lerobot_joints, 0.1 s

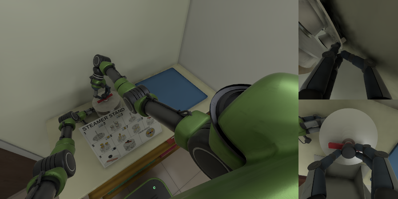R joints -6 56 40 39 -104 82, 733 -89 178, 0 -1 -100, 35 -94 1, 32, tips 0 -26 145, 12 24 147, -12 24 146. L joints -7 41 31 12 -40 -85, 782 21 22, 41 -77 -48, 31 62 -72, 0, tips 0 -9 135, 12 -28 158, -12 -12 156. Torso joints 679. Base. Head -33 51. Camera 98 -41 838, 52 -34 -78, -54 -84 0
{"right_j1.pos": -5.7, "right_j2.pos": 56.5, "right_j3.pos": 39.6, "right_j4.pos": 39.4, "right_j5.pos": -104.1, "right_j6.pos": 82.1, "right_grip.pos": 26, "right_thumb_x.pos": 0.0, "right_thumb_y.pos": -25.6, "right_thumb_z.pos": 145.1, "right_index_x.pos": 11.5, "right_index_y.pos": 23.6, "right_index_z.pos": 146.6, "right_middle_x.pos": -11.5, "right_middle_y.pos": 24.2, "right_middle_z.pos": 146.1, "left_j1.pos": -6.9, "left_j2.pos": 41.4, "left_j3.pos": 30.5, "left_j4.pos": 11.8, "left_j5.pos": -39.6, "left_j6.pos": -84.9, "left_grip.pos": 0, "left_thumb_x.pos": 0.0, "left_thumb_y.pos": -8.6, "left_thumb_z.pos": 135.3, "left_index_x.pos": 11.5, "left_index_y.pos": -28.1, "left_index_z.pos": 157.8, "left_middle_x.pos": -11.5, "left_middle_y.pos": -12.2, "left_middle_z.pos": 156.0, "t1.pos": 678.8, "forward.pos": 0.0, "left.pos": 0.0, "turn_left.pos": 0.0, "pan.pos": -33.0, "tilt.pos": 51.4}

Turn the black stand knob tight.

{"right_j1.pos": -5.7, "right_j2.pos": 47.0, "right_j3.pos": 57.6, "right_j4.pos": 37.8, "right_j5.pos": -90.7, "right_j6.pos": 112.0, "right_grip.pos": 23, "right_thumb_x.pos": 0.0, "right_thumb_y.pos": -24.2, "right_thumb_z.pos": 145.1, "right_index_x.pos": 11.5, "right_index_y.pos": 24.1, "right_index_z.pos": 147.1, "right_middle_x.pos": -11.5, "right_middle_y.pos": 20.6, "right_middle_z.pos": 146.1, "left_j1.pos": -7.2, "left_j2.pos": 41.6, "left_j3.pos": 29.4, "left_j4.pos": 10.7, "left_j5.pos": -39.0, "left_j6.pos": -84.4, "left_grip.pos": 0, "left_thumb_x.pos": 0.0, "left_thumb_y.pos": -10.6, "left_thumb_z.pos": 133.9, "left_index_x.pos": 11.5, "left_index_y.pos": -10.3, "left_index_z.pos": 155.5, "left_middle_x.pos": -11.5, "left_middle_y.pos": -10.3, "left_middle_z.pos": 155.5, "t1.pos": 678.4, "forward.pos": 0.0, "left.pos": -0.1, "turn_left.pos": 0.0, "pan.pos": -33.2, "tilt.pos": 51.4}
